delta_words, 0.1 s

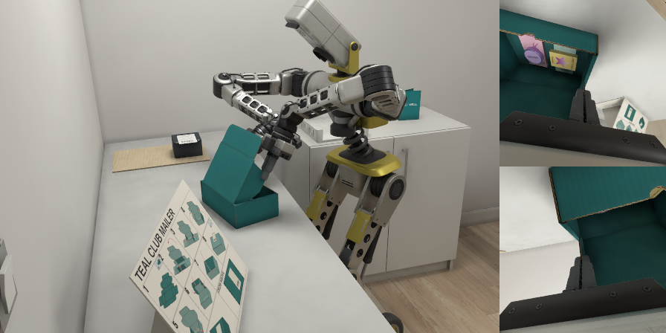R -92 593 1600, -79 43 -45, 49 -1 -87, 2. L 15 586 1410, -46 85 -27, 50 -1 -87, 2. Base. Camera 1534, -2 37 93, 100 5 0

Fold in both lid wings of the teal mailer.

R right 8 down 22 away 5 tipnear 4 tipleft 9 close 2 L right 11 down 24 away 6 tipnear 4 cw 1 tipleft 8 close 2 B500500500
